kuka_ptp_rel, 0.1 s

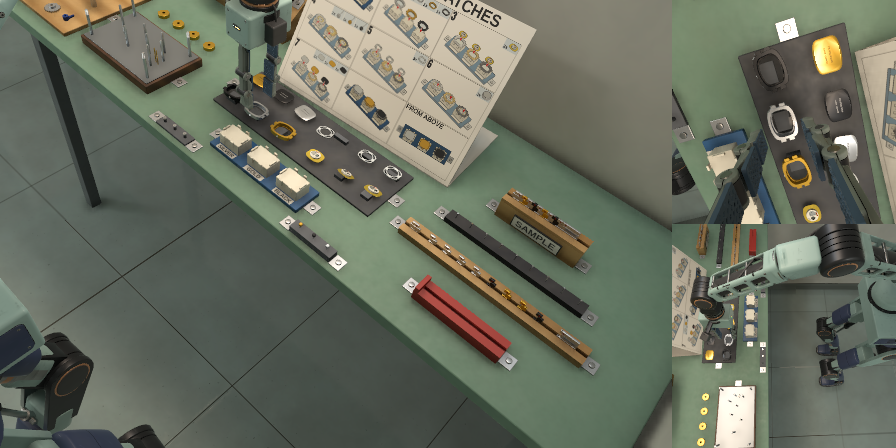R joints -21 55 -21 70 20 58 -91, 639 105 889, 0 0 -100, 100 -2 0, 42. Torso joints 370. Base. Camera 38 -537 1616, 51 36 -78, 67 -73 11

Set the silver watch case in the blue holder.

PTP_REL {A1 0.16, A2 0.08, A3 0.29, A4 0.21, A5 0.05, A6 -0.46, A7 -0.45}
